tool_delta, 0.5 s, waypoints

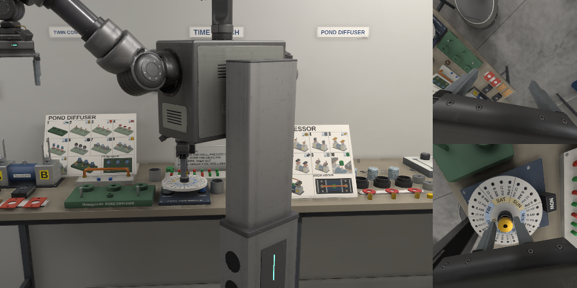R -127 485 1572, 0 100 0, 3 0 100, 38. L -584 107 1229, 0 100 0, -76 0 -64, 110. Base. Camera 587, 0 23 97, 100 0 0

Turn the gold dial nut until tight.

R500501500500500375500 L500500500 B500500500
